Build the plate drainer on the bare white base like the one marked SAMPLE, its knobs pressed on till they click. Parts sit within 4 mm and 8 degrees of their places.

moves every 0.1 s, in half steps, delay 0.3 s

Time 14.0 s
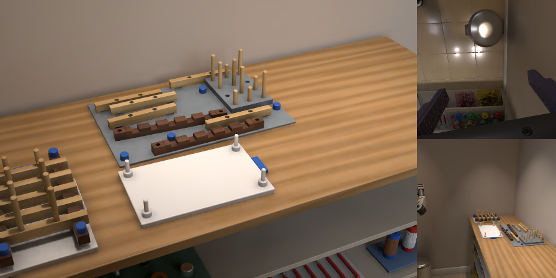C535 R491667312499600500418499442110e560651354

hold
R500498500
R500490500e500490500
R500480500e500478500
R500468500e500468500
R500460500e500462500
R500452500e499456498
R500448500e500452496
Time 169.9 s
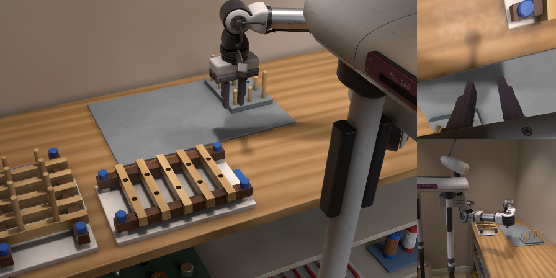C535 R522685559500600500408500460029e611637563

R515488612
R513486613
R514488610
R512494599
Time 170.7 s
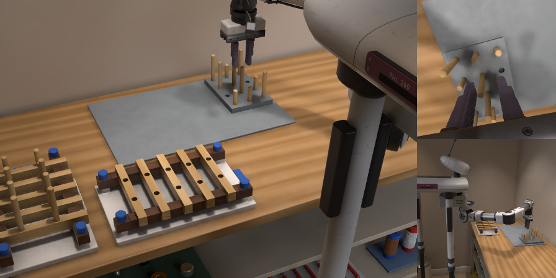C535 R528681604500600500408500461029e609635564

hold
hold
hold
hold
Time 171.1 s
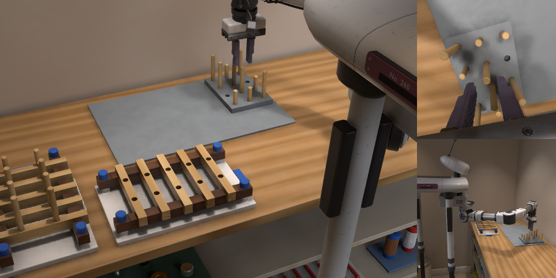C535 R529683610500600501408500461029e606636564

R499524498
R499548498
R499564498
R500562500
R502548499e501530502
R502530499e503524501
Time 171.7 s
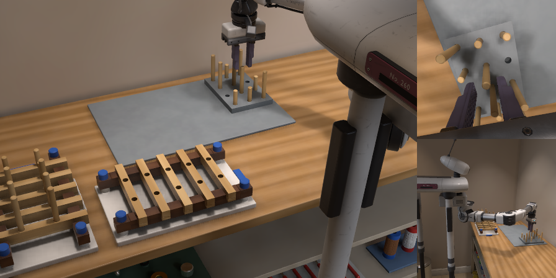C535 R529688610500600501408500461029e607638564

R500514500
hold
hold
R500500500500500500471
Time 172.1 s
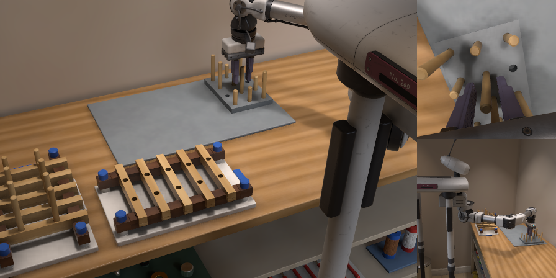C535 R529698610500600501408500461029e607644565

hold
hold
hold
hold
hold
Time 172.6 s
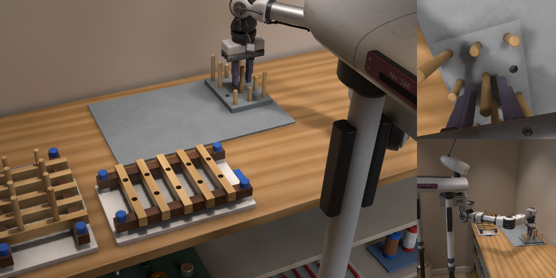C535 R529698610500600501408500461024e607645565

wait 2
R500492500
R500482500
R500472500
R499462498
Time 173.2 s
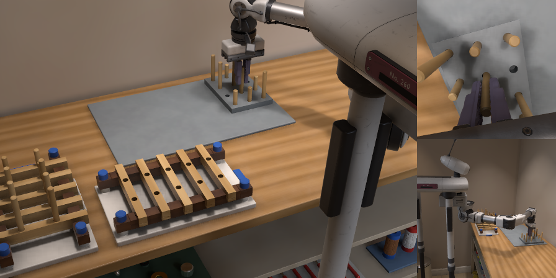C535 R529698610500600501408500461011e607645565

R492440488
R483420473
R467424445
R455440422
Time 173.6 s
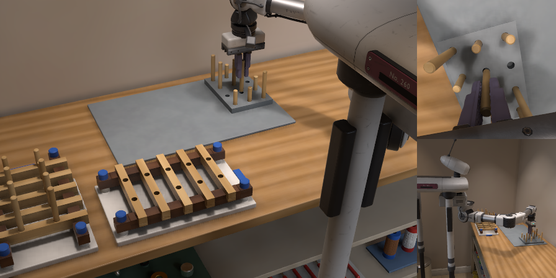C535 R529692609500600501408500461011e607642565

R446464409
R443480404
R440494400
R440500400
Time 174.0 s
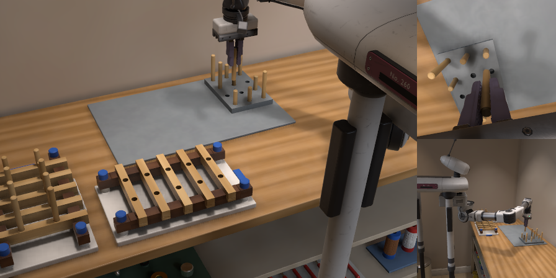C535 R521677597500600501408500461011e605634564

R440504400
R440504400
R440506400
R440506400
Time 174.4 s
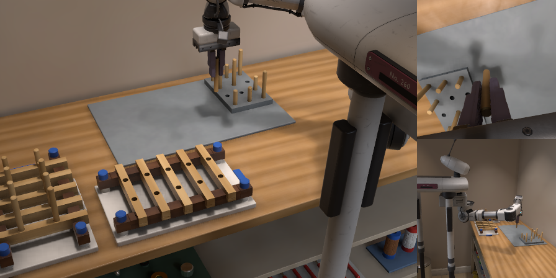C535 R509676577500600501408500461011e599632565

R440504400
R440504400
R439504401
R440506400
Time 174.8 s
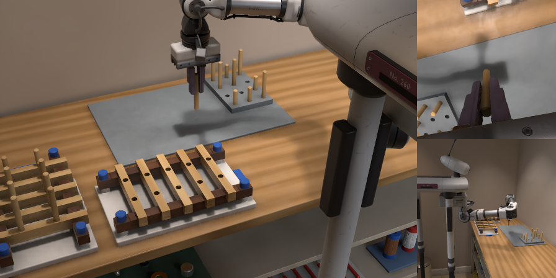C535 R497677556500600501408500461011e587631566

R440506400
R440504400
R440504400e411502472
R442504402
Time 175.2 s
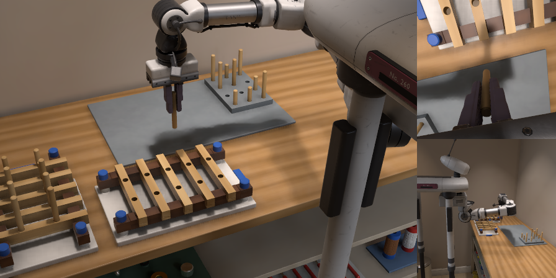C535 R484678536500600501408500461011e571629564

R442506402
R443506404
R448510412
R455512427
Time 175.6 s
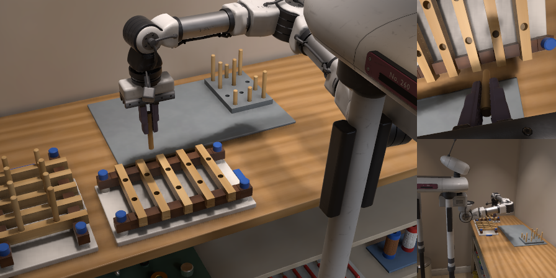C535 R472679515500600501408500461011e553629559

R470518453
R485520476
hold
R501504497
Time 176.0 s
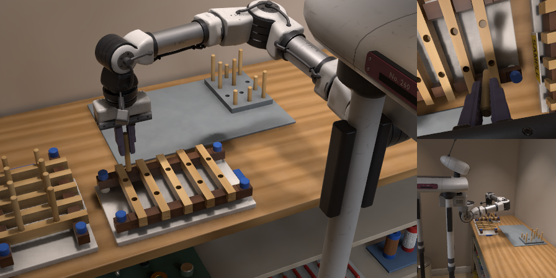C535 R461681498500600501408500461011e537629550

hold
hold
R500504500
R500510500
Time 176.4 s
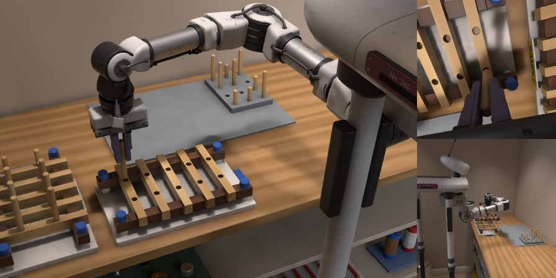C535 R460684497499600500408500461011e534630548

R500514500
R500516500
R500518500
R500518500
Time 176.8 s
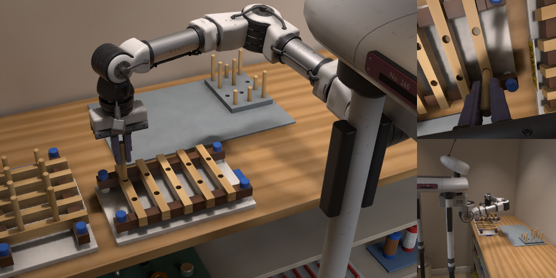C535 R460685496500600500408500461011e534631548

R500514500
R500510500
R500506500
hold
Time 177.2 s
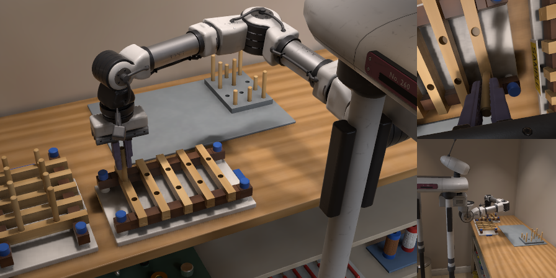C535 R460689496500600500408500461011e534632548

hold
hold
R500502500500500500518
hold
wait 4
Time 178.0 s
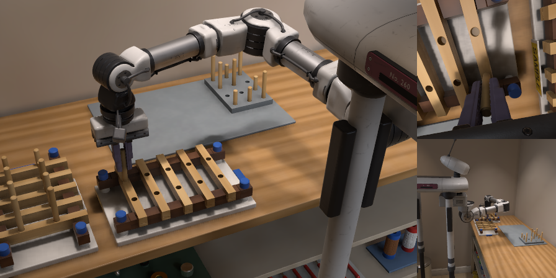C535 R460689496499600500408500461011e534633548

hold
hold
hold
hold
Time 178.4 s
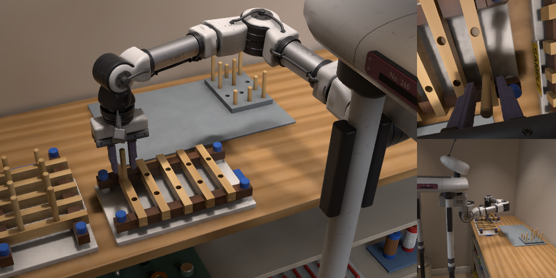C535 R460690496499600500408500461029e534633548

R500482500
R500462500
R500438500
R502426503
